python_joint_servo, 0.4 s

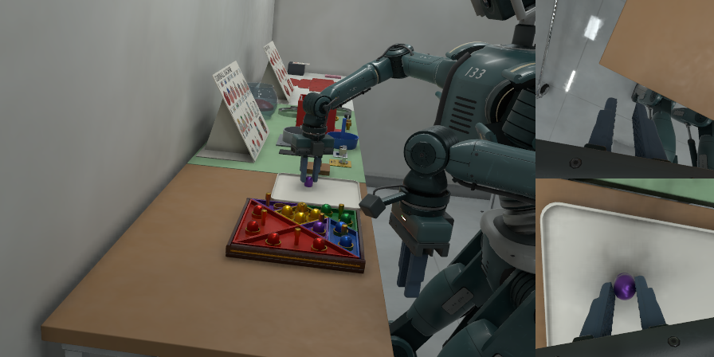R joints 95 66 -118 106 -95 67 -73, 415 -345 30, 0 0 -100, -92 -39 0, 25. L joints 105 108 -109 138 -96 91 -136, 244 395 121, 0 0 -100, 24 -97 0, 20. Torso joints 380. Base. Camera 401 1148 517, 8 -94 -32, -99 -11 8
right.servo_j([1.657, 1.156, -2.062, 1.843, -1.651, 1.163, -1.276])
right.gripper.move(0.025)
left.servo_j([1.832, 1.887, -1.894, 2.402, -1.674, 1.582, -2.374])
left.gripper.move(0.020)
torso.move(0.380)
base.move(0.000, 0.000, 0.000)

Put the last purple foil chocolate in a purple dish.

right.servo_j([1.678, 1.169, -2.050, 1.858, -1.640, 1.193, -1.278])
right.gripper.move(0.022)
left.servo_j([1.831, 1.889, -1.894, 2.403, -1.675, 1.582, -2.375])
